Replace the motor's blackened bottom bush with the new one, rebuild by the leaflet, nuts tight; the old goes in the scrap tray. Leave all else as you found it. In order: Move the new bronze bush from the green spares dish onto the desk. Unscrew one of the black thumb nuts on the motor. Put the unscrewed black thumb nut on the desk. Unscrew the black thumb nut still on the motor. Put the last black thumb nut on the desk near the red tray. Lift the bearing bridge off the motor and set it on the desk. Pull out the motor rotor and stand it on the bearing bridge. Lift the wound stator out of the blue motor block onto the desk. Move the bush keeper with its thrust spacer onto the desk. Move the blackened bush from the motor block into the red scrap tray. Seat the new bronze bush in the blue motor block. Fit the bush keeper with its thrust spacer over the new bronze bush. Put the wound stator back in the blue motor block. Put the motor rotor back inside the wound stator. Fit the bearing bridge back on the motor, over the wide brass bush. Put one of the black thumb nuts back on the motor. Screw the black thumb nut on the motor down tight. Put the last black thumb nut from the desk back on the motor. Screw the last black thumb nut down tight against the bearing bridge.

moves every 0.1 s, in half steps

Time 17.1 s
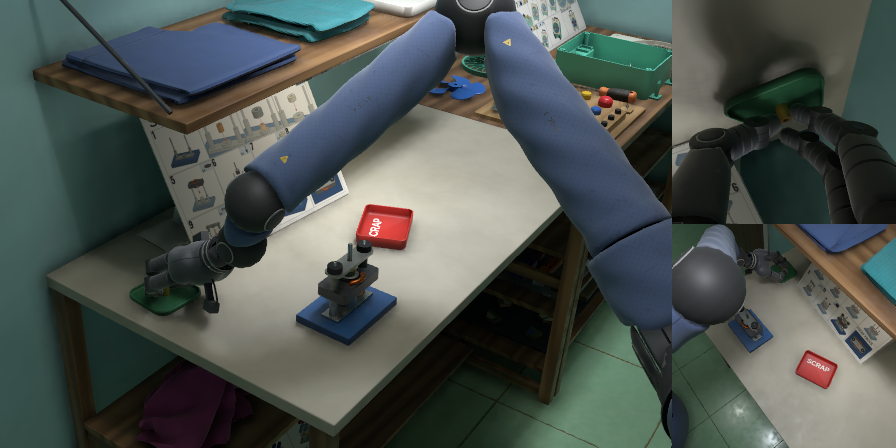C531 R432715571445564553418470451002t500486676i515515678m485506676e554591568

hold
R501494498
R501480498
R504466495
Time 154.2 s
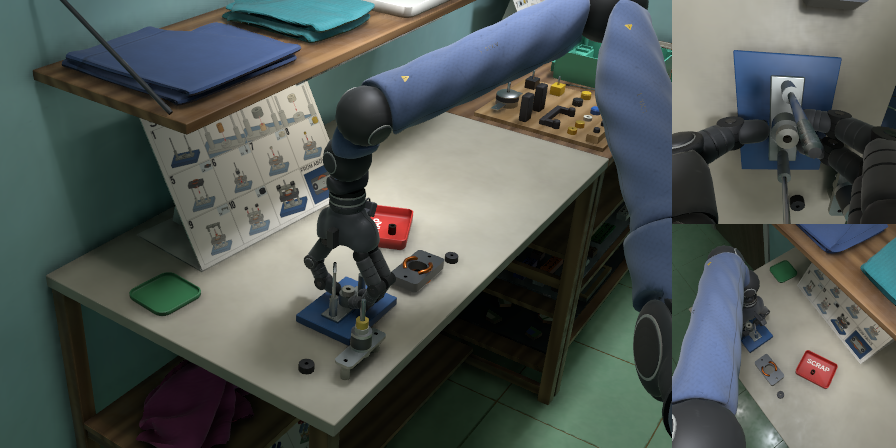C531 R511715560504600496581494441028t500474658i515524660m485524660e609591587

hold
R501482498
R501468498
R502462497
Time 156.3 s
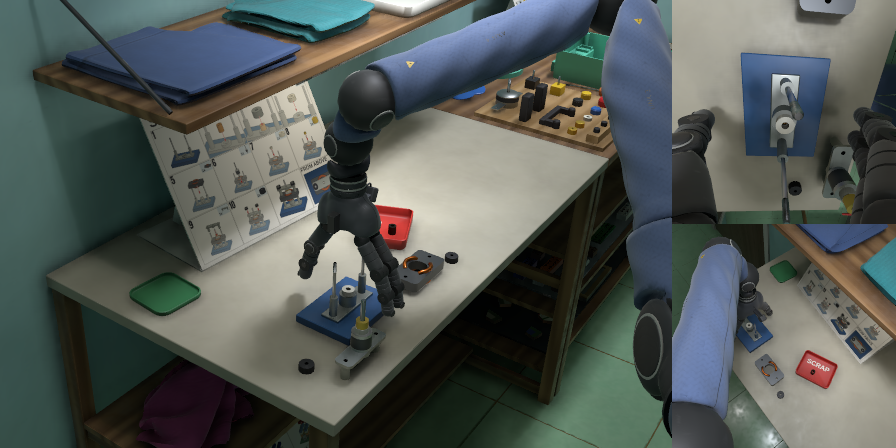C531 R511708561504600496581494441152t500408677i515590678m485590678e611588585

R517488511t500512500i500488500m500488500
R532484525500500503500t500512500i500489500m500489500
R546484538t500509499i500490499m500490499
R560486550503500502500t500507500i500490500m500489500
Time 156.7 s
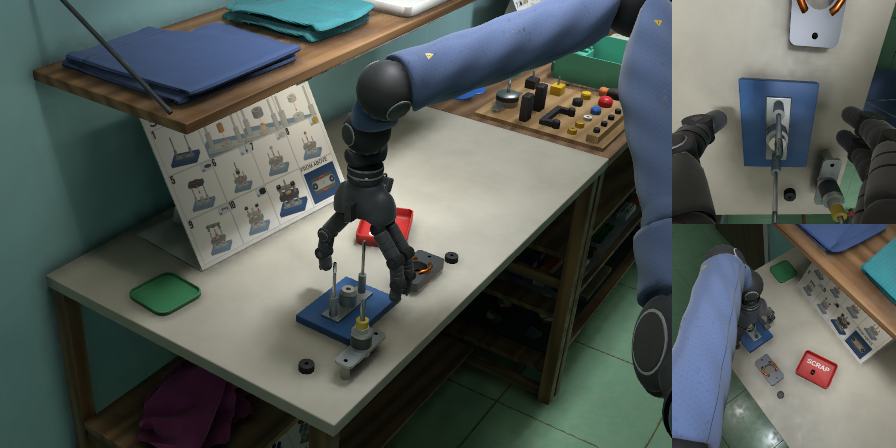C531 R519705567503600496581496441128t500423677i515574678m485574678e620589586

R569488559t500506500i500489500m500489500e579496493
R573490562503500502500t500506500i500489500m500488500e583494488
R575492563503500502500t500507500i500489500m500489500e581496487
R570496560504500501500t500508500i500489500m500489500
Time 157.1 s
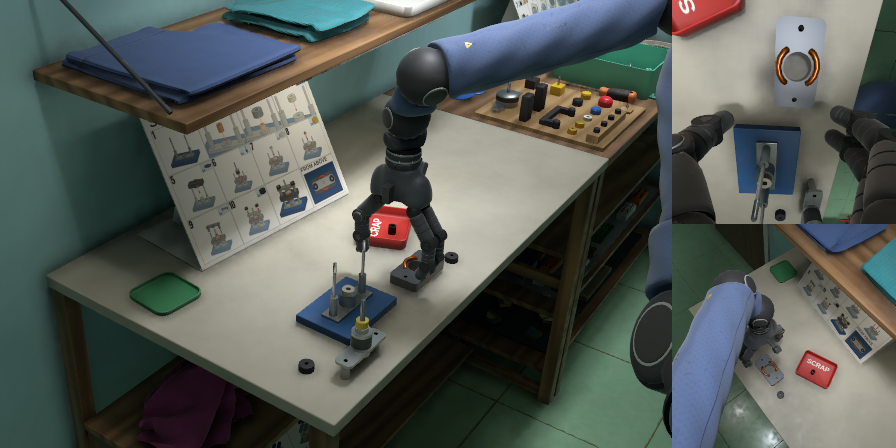C531 R534704581500600498581499441106t500432677i515560678m485560678e638588584

R564502555504500501500t500508500i500489500m500488500
R549506541t500508500i500489500m500488500
R535510527503500500500t500509500i500489500m500490500
R519510515t500509500i500495500m500495500
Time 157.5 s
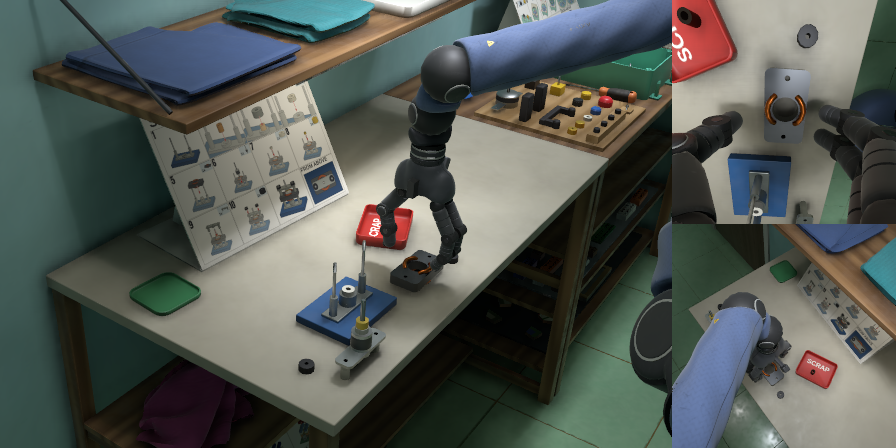C531 R544706589499600499581500441083t500442677i515547678m485547678e649588581

Rt500509500i500496500m500497500
Rt500509500
Rt500500499i500498500m500497500
Rt500504499i500494499m500495499
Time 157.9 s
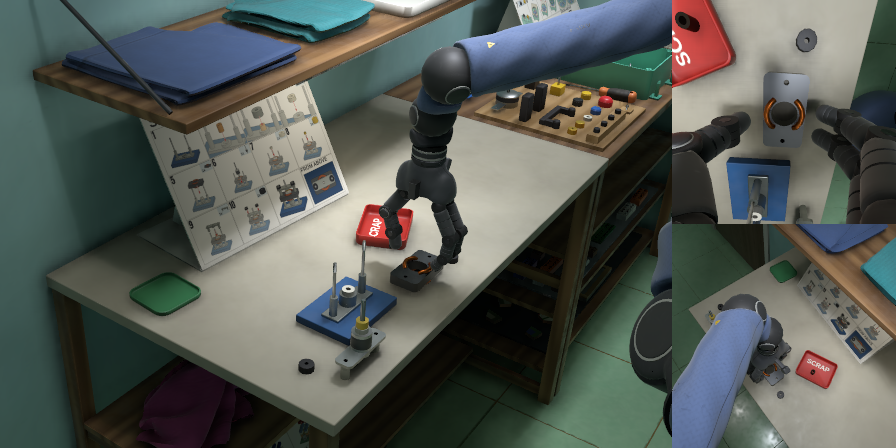C531 R544707590500600500581500441073t500449676i515545678m485544678e649588581

R501502498t500501500i500499500m500499500
R501512498t500510499i500495499m500495499
R501524498t500503500i500502500m500502500
R501534498502500501500
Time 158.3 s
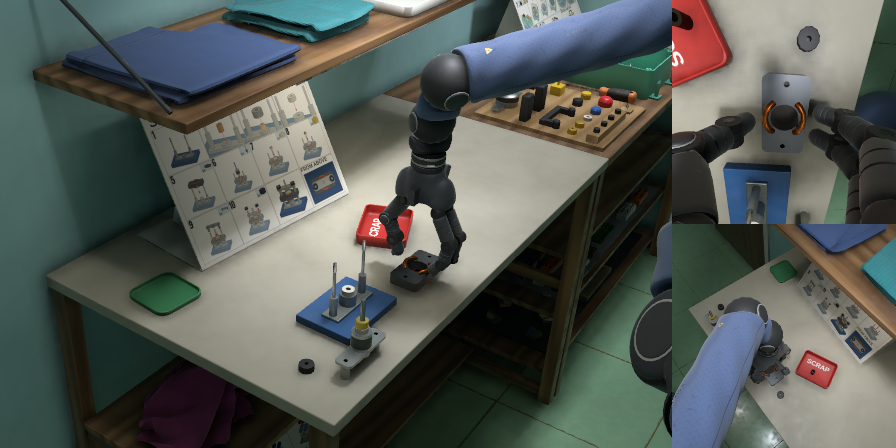C531 R544711590500600500581500441064t500455676i515542678m485542678e649589582

R502534497
R502528497
R500516497
hold
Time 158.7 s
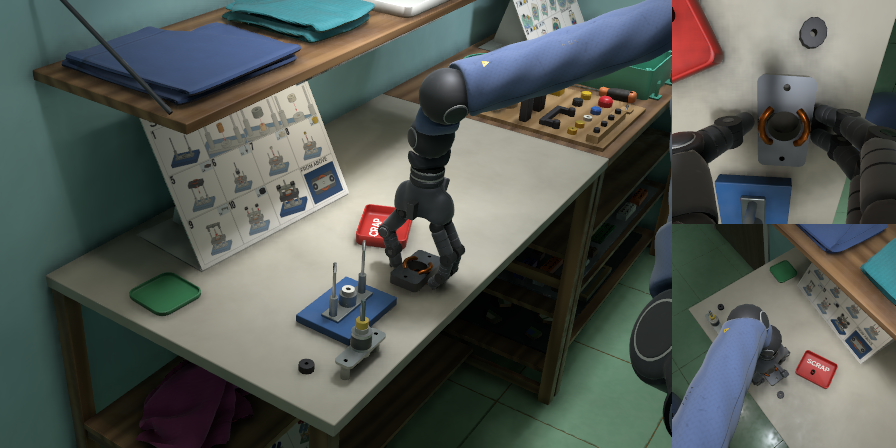C531 R544717589500600500581500441067t500454676i515544678m485544678e648592585

hold
Rt500504500i500496500m500496500
Rt500510500i500495500m500495500
Rt500505500
Rt500505500i500495500m500495500
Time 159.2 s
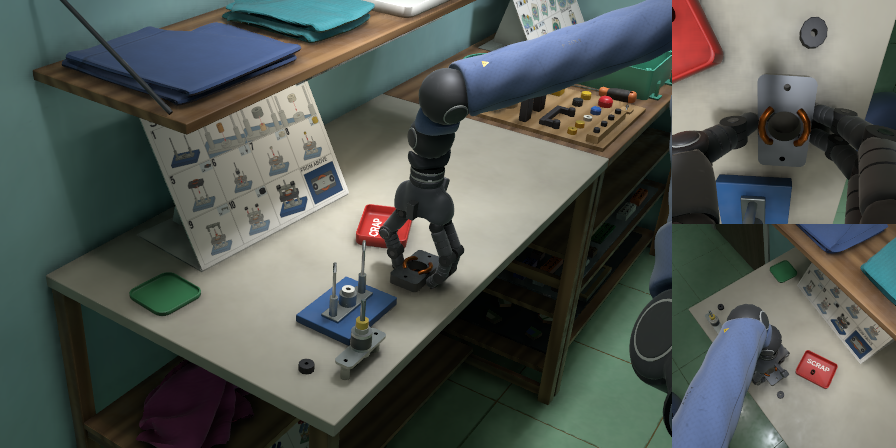C531 R544717589500600500581500441057t500461676i515540678m485540678e647592585

Rt500499500i500495500m500495500
Ri500500501m500500501
Rt500509498i500494499m500494499
Rt500519495i500487497m500487497
Rt500525493i500481495m500481495
hold
Rt500524493i500480495m500480495
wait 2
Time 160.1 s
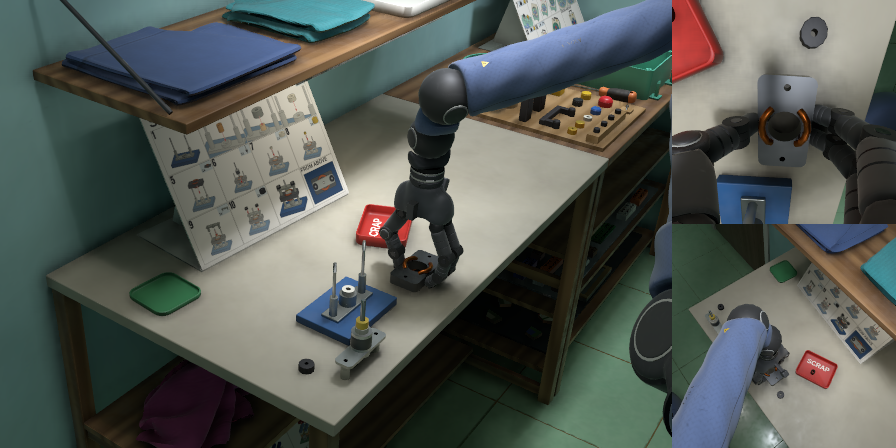C531 R544717589500600500581500441052t500463676i515537678m485537678e647592585

R501480498
R501460498
R501434496
R496412492
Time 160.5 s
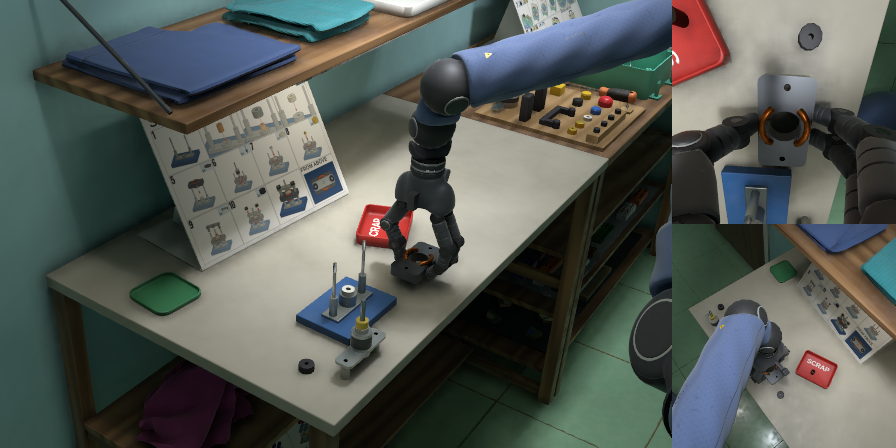C531 R544710589500600500581500441052t500463676i515537678m485537678e649589582

R488400486
R480398480
R469408468
R456418458
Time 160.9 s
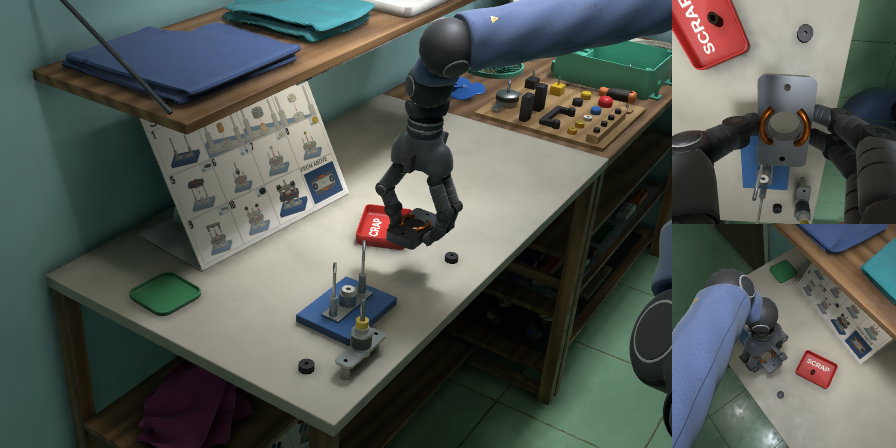C531 R539690585499600501581501441052t500463676i515537678m485537678e648580576

R443436446
R434454438
R428476433
R429492432
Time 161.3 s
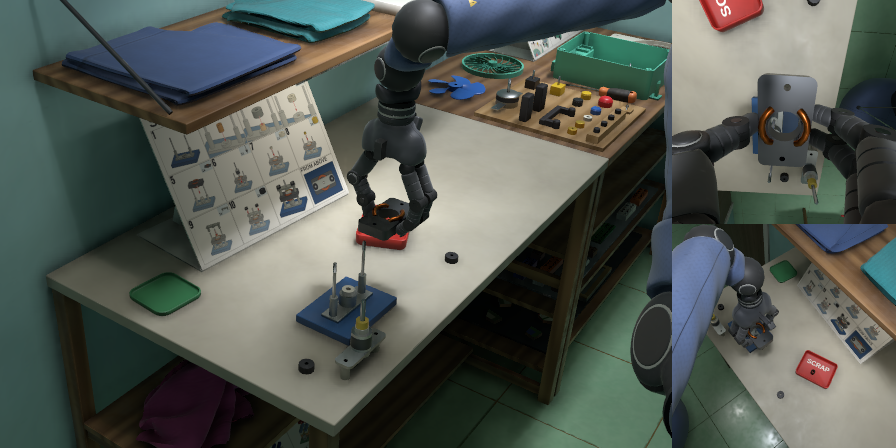C531 R525681573500600501581501441052t500463676i515537678m485537678e635575574

R435504437
R443510446
R461512459
R475508473
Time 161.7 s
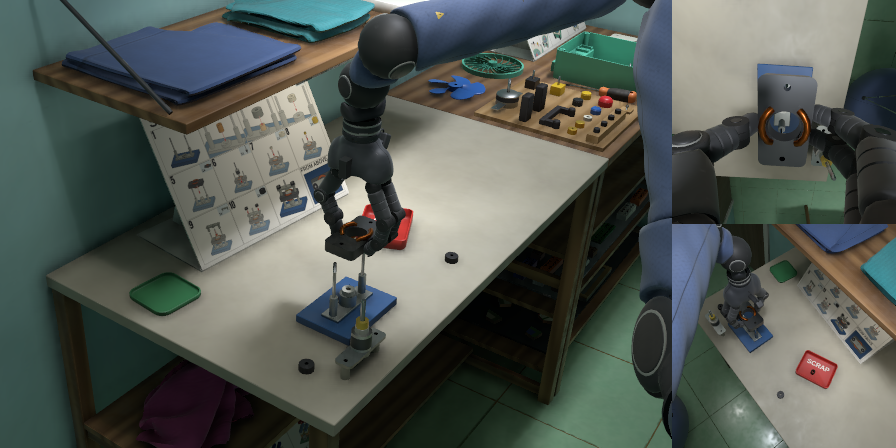C531 R512684561500600501581500441052t500463676i515537678m485537678e621574574

R490502487
hold
hold
hold
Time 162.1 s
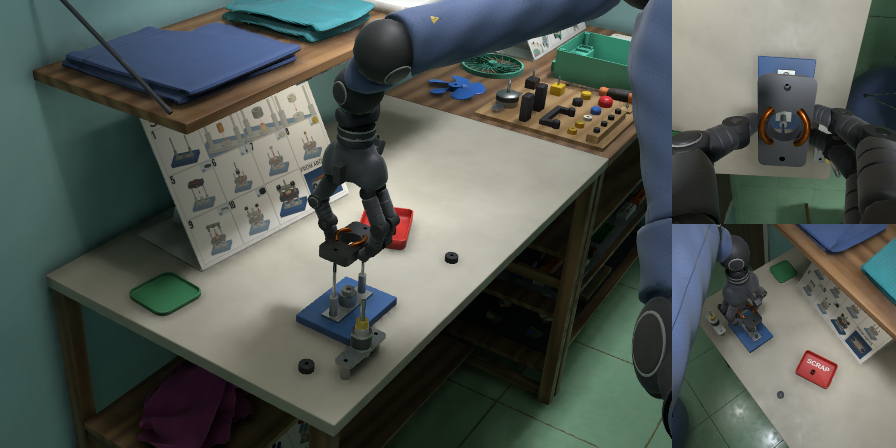C531 R511685560500600500581501441052t500463676i515537678m485537678e619575575

R501494498
R501498498
R503500500
R503500500
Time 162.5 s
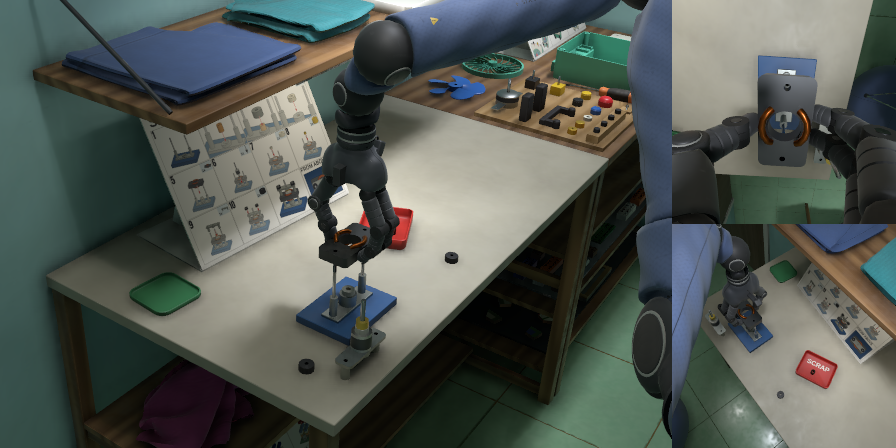C531 R511686560500600500581501441052t500463676i515537678m485537678e619575575

hold
R502496497
hold
R501494496
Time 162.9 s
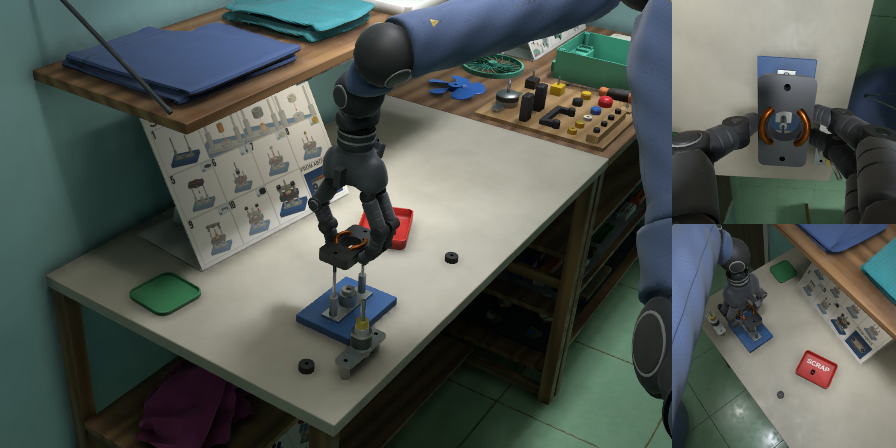C531 R511686560499600500581501441052t500463676i515537678m485537678e619575575

R500494497
hold
R503498500
R504502498
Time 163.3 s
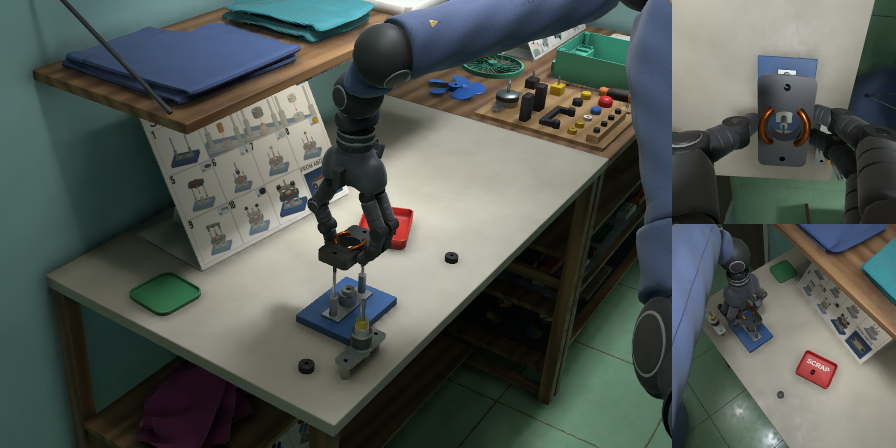C531 R511687560499600500581501441052t500463676i515537678m485537678e619576576

R502502497
hold
hold
hold
hold
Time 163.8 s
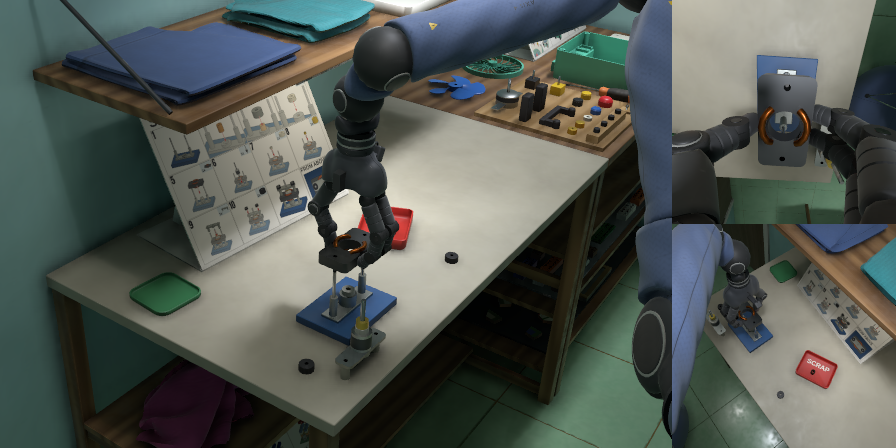C531 R511688560499600500581501441052t500463676i515537678m485537678e618576576

R503496500
R501508498
R501524498
R501534498
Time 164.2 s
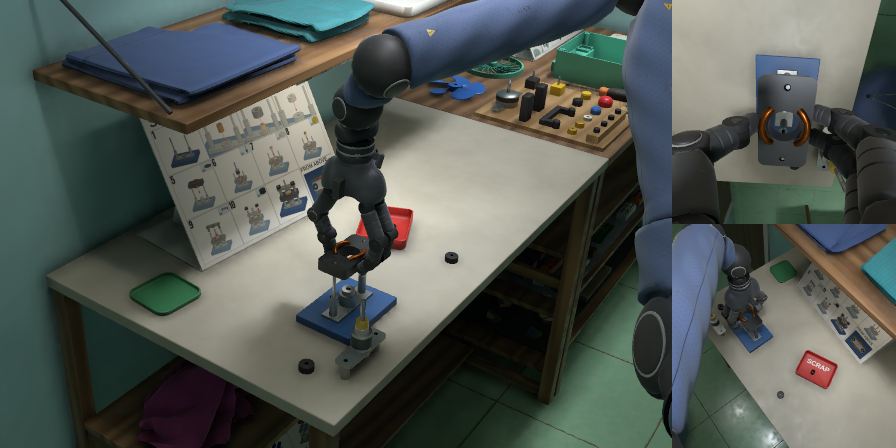C531 R511692560500600500581501441052t500463676i515537678m485537678e618578577

R504536498
R504534498
R502532497
R500526497
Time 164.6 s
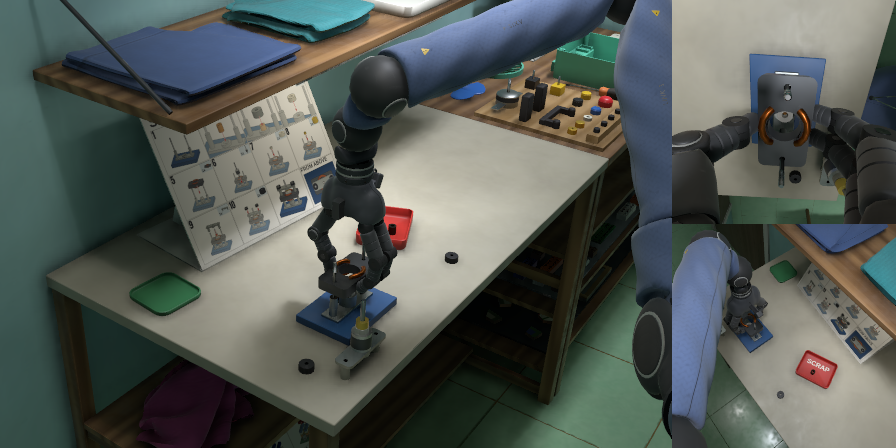C531 R511701560500600500581500441052t500463676i515537678m485537678e615582581

R501522498t500519495i500486497m500485497
R502510497t500506499i500495499m500495499
Rt500499500i500501500m500501500
Rt500498500i500502500m500502500
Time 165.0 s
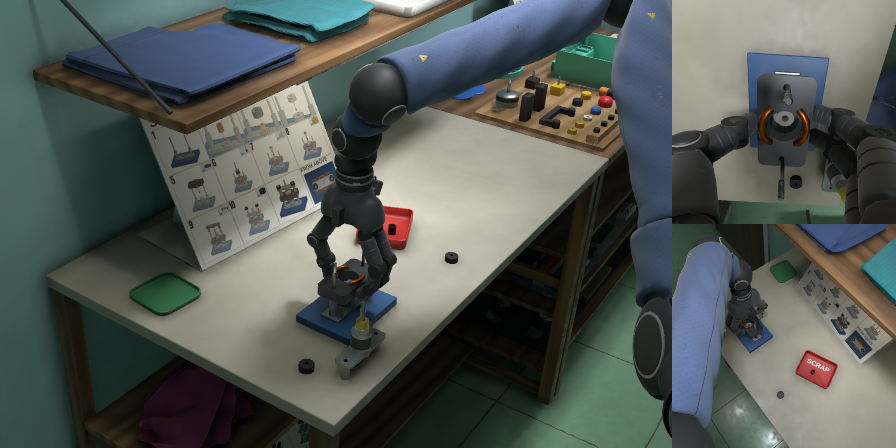C531 R511704560499600500581501441055t500461676i515539678m485538678e614584582

R503496500t500497500i500503500m500503500
Rt500497500i500504500m500504500
Rt500495500i500504500m500504500
R501494498
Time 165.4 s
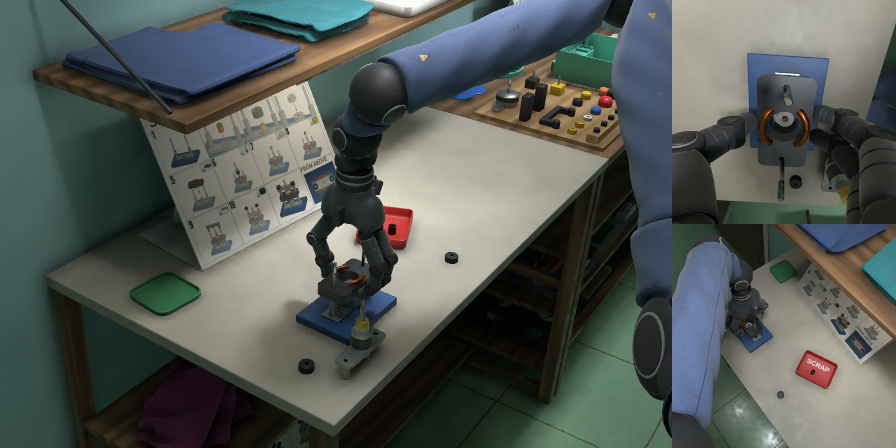C531 R511704560499600500581501441063t500457676i515542678m485542678e614584582

hold
hold
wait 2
R501480498
R501462498
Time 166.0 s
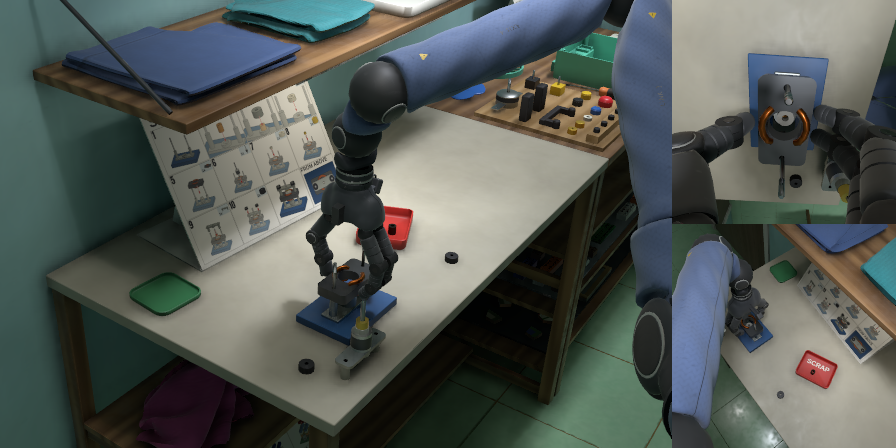C531 R511702560500600500581501441066t500455676i515543678m485543678e615583582

R502446497
R502436494t500504500i500496500m500496500
R503428487t500511500i500488500m500488500
R504428472t500511500
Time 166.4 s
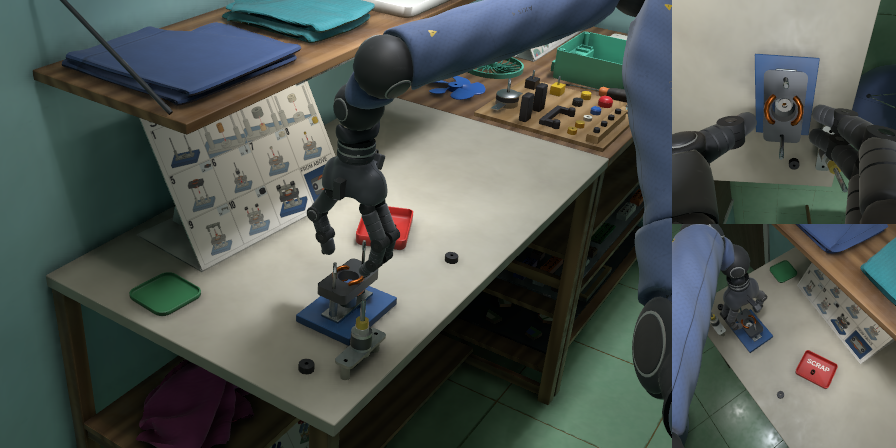C531 R511689559499600500581501441058t500459676i515539678m485539678e618577577

R507440445500498497500t500511500i500488500m500488500
R510460422499498494500t500511500i500488500m500488500
R511482407498500493500t500511500i500489500m500489500
R511500405498502493500t500502500i500498500m500498500
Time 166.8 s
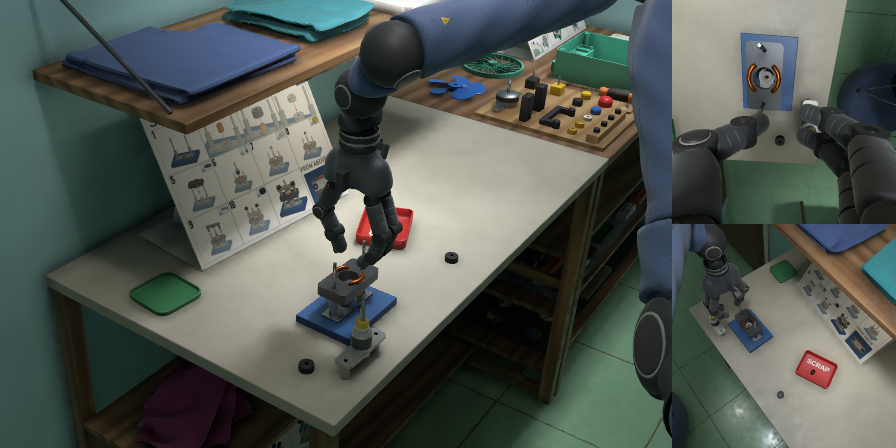C531 R512681544502600500581499442029t500473676i515524678m485524678e616571571

R510510412t500509498i500493498m500493498
R510514422498500496500t500501500i500499500m500499500
R508512441t500509497i500492498m500492498
R506508459497500498500t500500501i500500501m500500501
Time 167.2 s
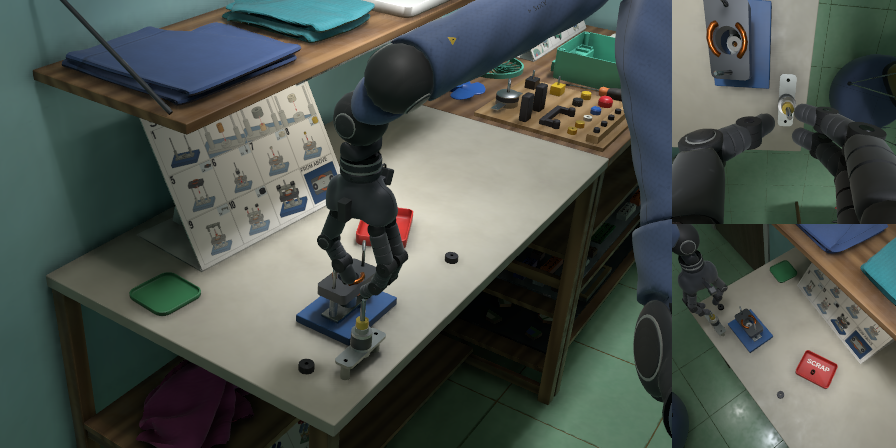C531 R514683528505600501581496441019t500479675i515520677m485520677e610568568

R504504478t500505499i500496499m500496499
Rt500497502i500502501m500502501
hold
hold
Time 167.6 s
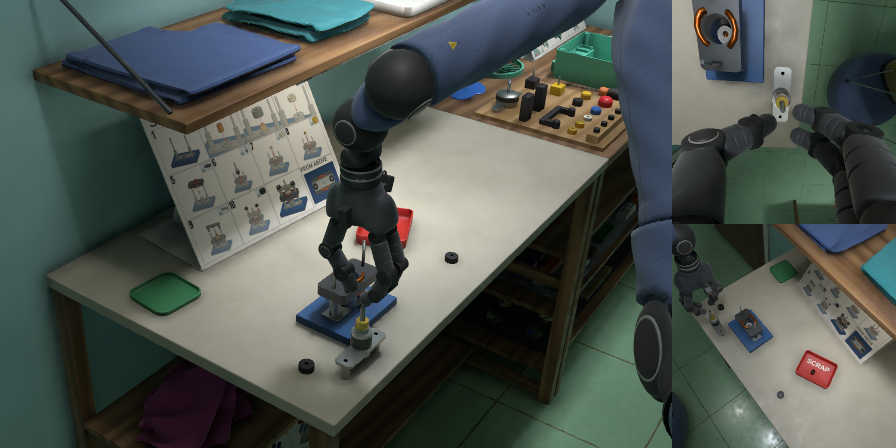C531 R514684526506600500581495441018t500479676i515519677m485519677e609569569

R501508498
R501520498
R501530498
R501534498
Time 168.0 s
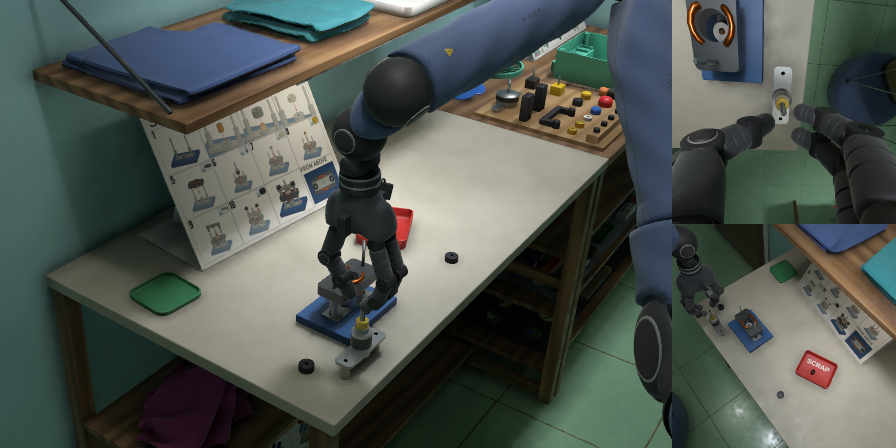C531 R514688526506600499581495441019t500478676i515520678m485520678e607571570

R502532497
R502524497
R501510498
R501500498
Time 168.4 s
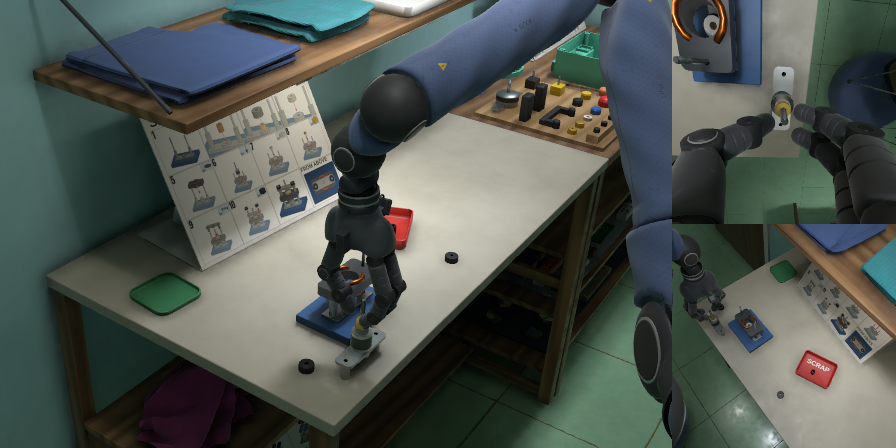C531 R514694525506600499581495442019t500478676i515520678m485520678e605573572

hold
Rt500504500i500496500m500496500
hold
Rt500504500i500496500m500496500
Rt500504500i500496500m500496500
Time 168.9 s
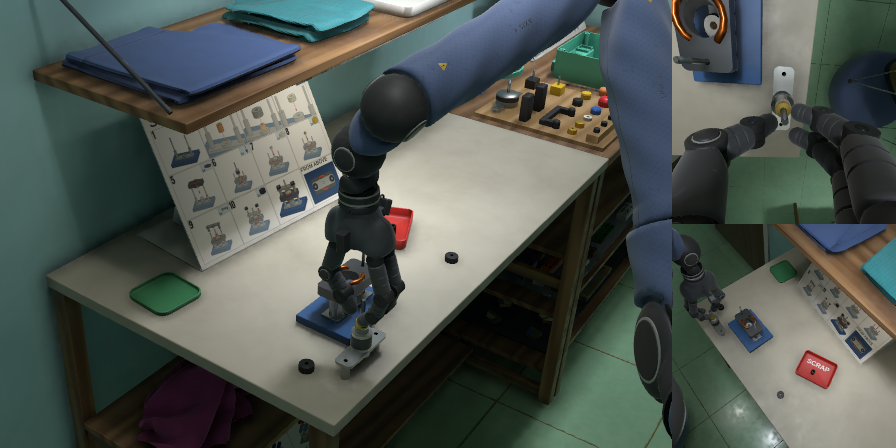C531 R514694525506600499581495441012t500482676i515517678m485516678e605573572

Rt500504500i500496500m500496500
Rt500504500i500496500m500496500
Rt500504500i500496500m500496500
Rt500504500i500496500m500496500
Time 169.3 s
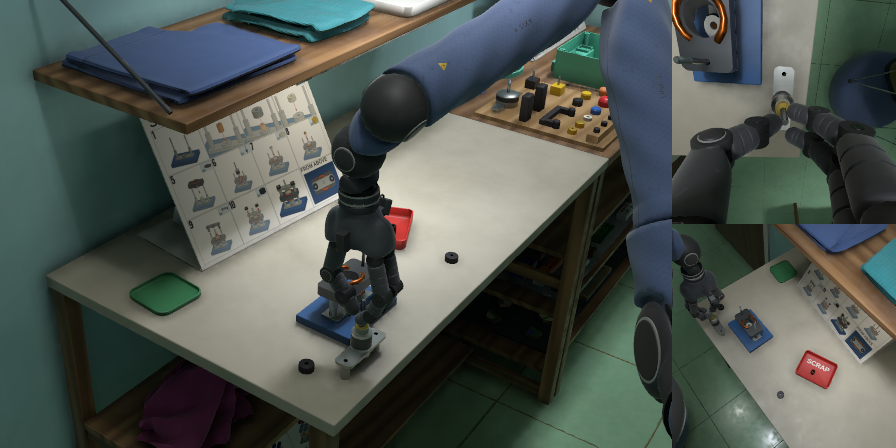C531 R514694525506600499581495441003t500487676i515512678m485512678e605573572

Rt500504500i500495500m500496500
Rt500499500i500501500m500496500
Rt500507497i500494497m500496498
Rt500516492i500487494m500490495
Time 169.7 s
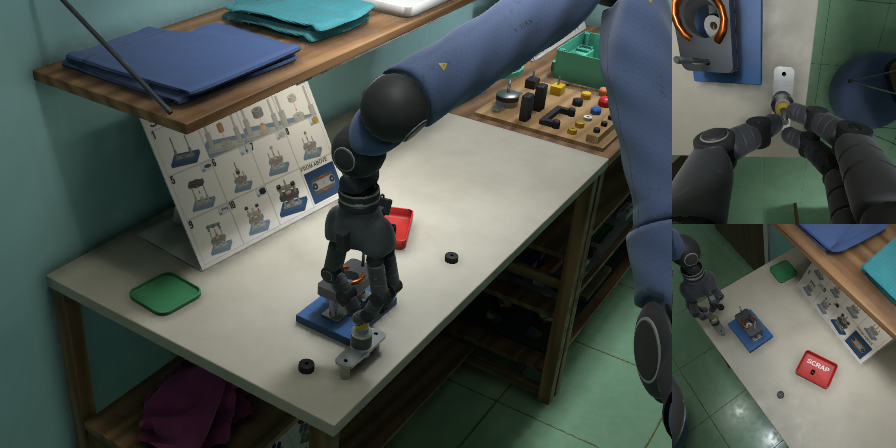C531 R514694525506600499581495441000t500488676i515511678m485507677e605573572

Rt500522489i500482492m500486493
Rt500519490i500482492m500489494
Ri500480491m500490495
hold
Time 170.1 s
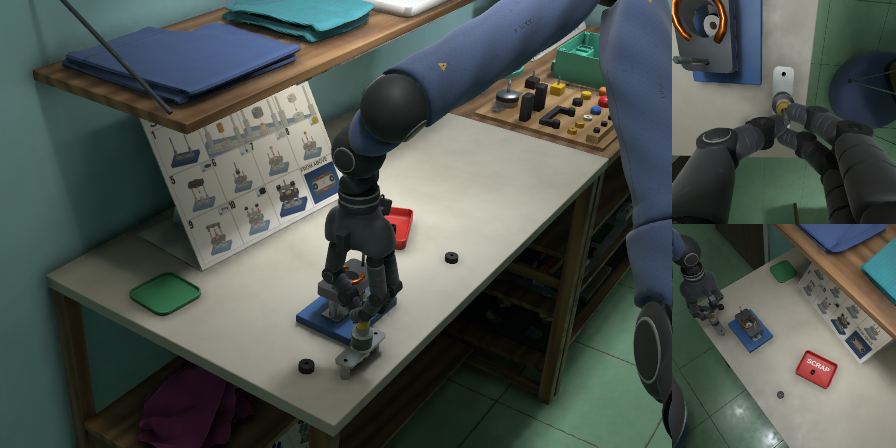C531 R514694525506600499581495441000t500492675i515511678m485502675e605573572

hold
R501484498
R501470498
R502456497t500516492i500482492m500492496
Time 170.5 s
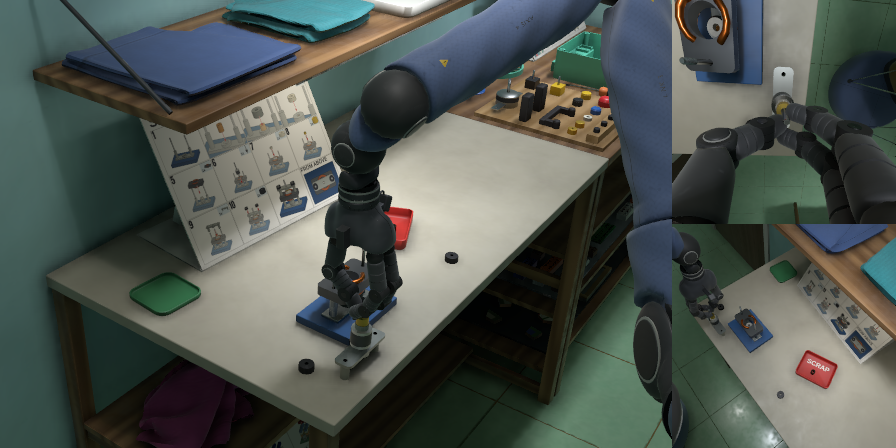C531 R514692526506600499581495441000t500492675i515511678m485502675e606572571

R501448498t500512494i500485494m500495498
R501442506t500514493i500483493m500493497
R499438514t500517492i500481492m500491496
R497434533t500518491i500480490m500490495
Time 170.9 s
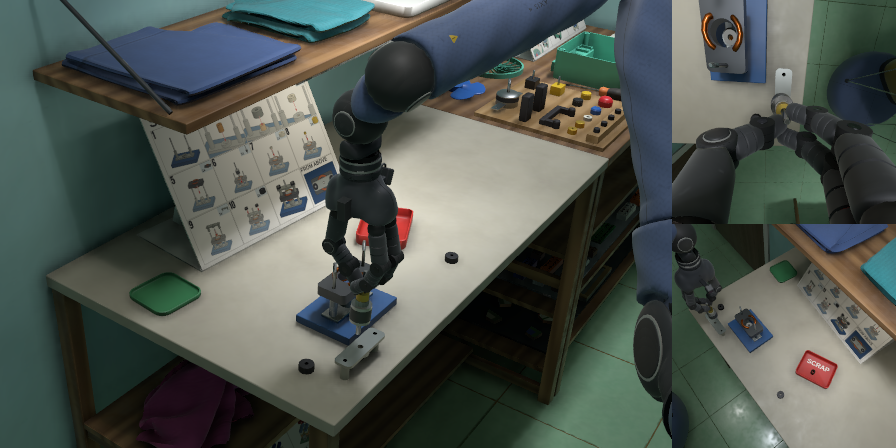C531 R514680527505600499581495441000t500492675i515511678m485502675e611568568

R494434553500500497500
R491442574i500479490m500490495
R488454584
R486470586502500497500e496484482
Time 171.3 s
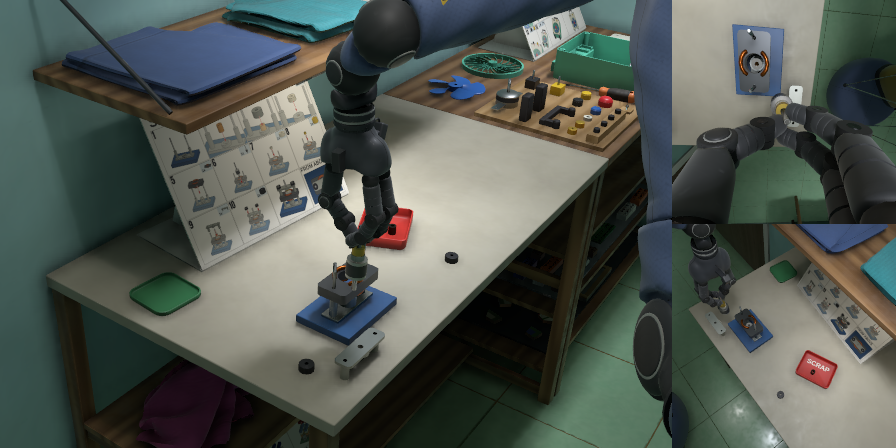C531 R512669542506600498581494442000t500492675i515511678m485502675e616564564

R488488580e488488486
R491508564
R495522549
R498536529
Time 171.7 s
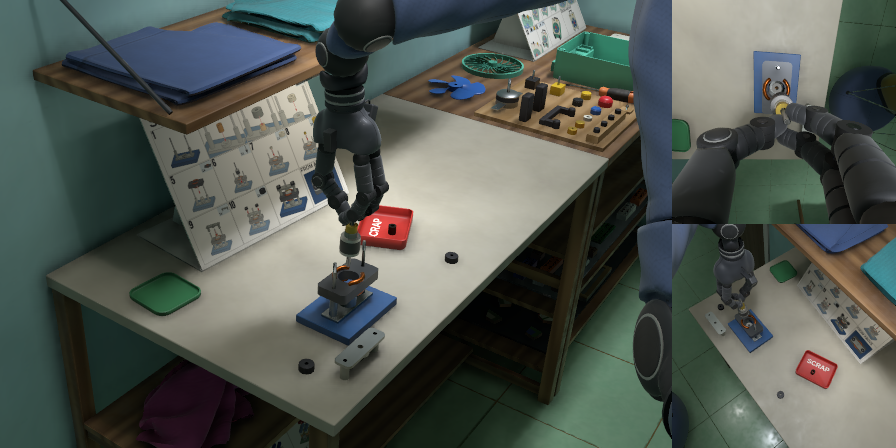C531 R509670557508600498581493441000t500492675i515511678m485502675e614564563

R500542513
R502536501
R501524498
R502510497500500500500
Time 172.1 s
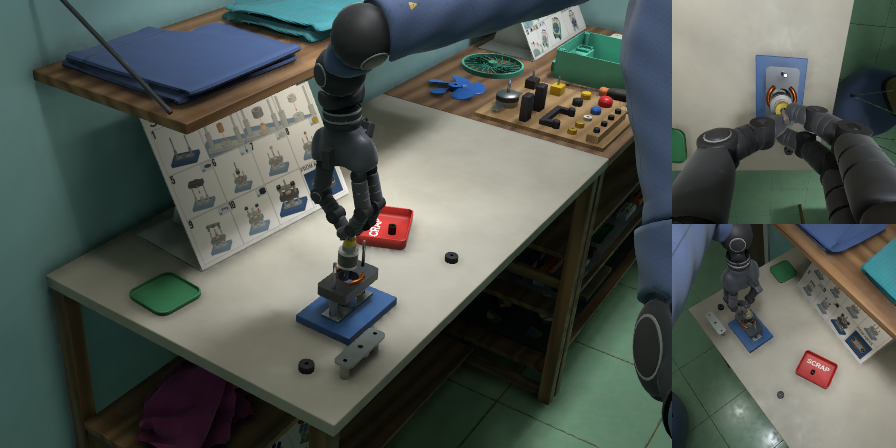C531 R509678559508600499581493441000t500492675i515511678m485502675e612567567

hold
hold
R501496498
hold
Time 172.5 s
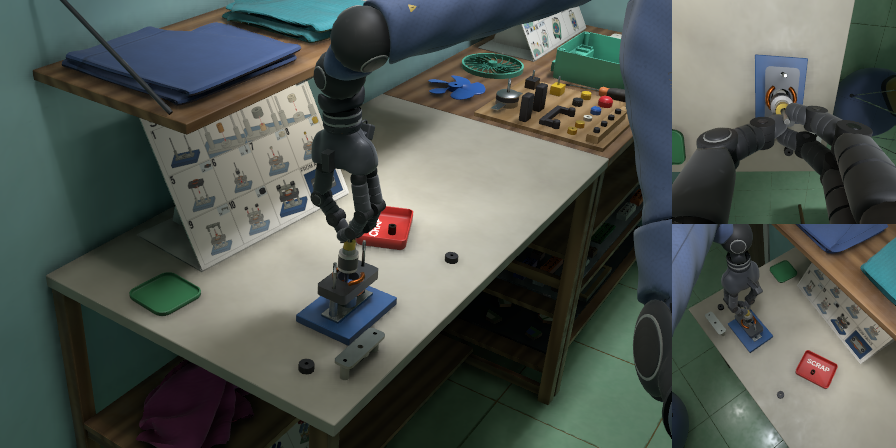C531 R509679559508600499581493441000t500492675i515511678m485502675e612568568

hold
hold
hold
hold
